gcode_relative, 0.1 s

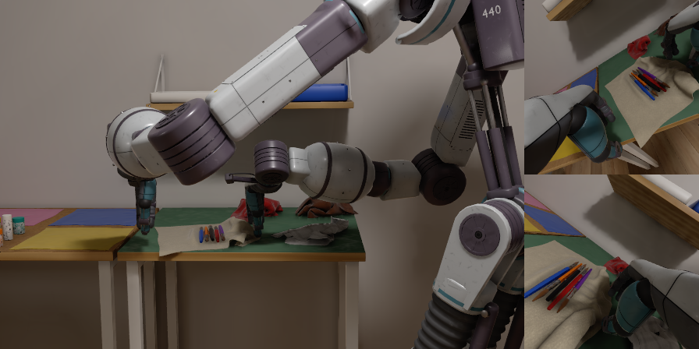R 581 30 798, 21 -18 -96, 74 -61 28, 45, tips 21 25 154, 30 90 155, 6 90 154. L 680 308 829, 0 -1 -100, -76 65 -1, 45, tips 22 -26 153, 30 -90 155, 6 -91 155. Base. Camera -784 1398 1202, 69 -71 -14, -72 -70 -1

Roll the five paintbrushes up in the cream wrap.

T1 G91 G1 X-1.0 Y3.2 Z0.5 A0.0 B0.0 C0.0 S44.4
